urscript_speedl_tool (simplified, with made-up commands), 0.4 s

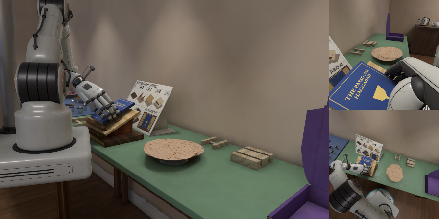R -283 280 1270, 45 84 30, 61 -4 -79, 136, tips 20 -17 174, 29 149 177, 5 149 178, -18 150 173, -40 142 148. Base. Camera 419, 1 20 98, 100 -4 0

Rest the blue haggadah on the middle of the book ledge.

speedl(in_tool([-0.022, -0.001, 0.024, 0.00, 0.00, 0.01]), a=5)
rq_move(11)
set_thumb([0.000, 0.000, 0.000])
set_index([0.000, 0.000, 0.000])
set_middle([0.000, 0.000, 0.000])
set_ring([0.000, 0.000, 0.000])
set_little([0.000, 0.000, 0.000])
set_base([0.000, 0.000, 0.000])
